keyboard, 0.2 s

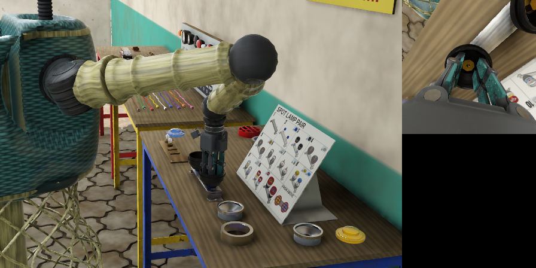R 60 673 1646, 0 100 2, 73 -2 69, 29. Base. Camera 751, 1 31 95, 100 -3 0

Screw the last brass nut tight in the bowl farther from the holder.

> a1 w1 q22
